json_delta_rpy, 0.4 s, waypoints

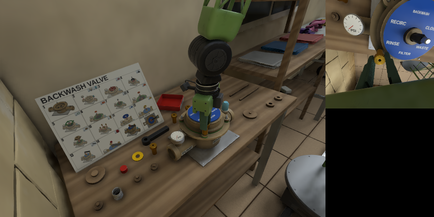R 814 131 137, 0 0 -100, -48 -88 0, 26. Base. Camera 911 567 529, 7 -82 -57, -99 -1 -11

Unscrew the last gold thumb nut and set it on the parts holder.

{"arm": {"rotation": {"roll": 0.0, "pitch": 0.0, "yaw": 38.3}, "grip": 0.19}, "base": {"forward": 0.0, "left": 0.1, "turn_left": 0.0}}
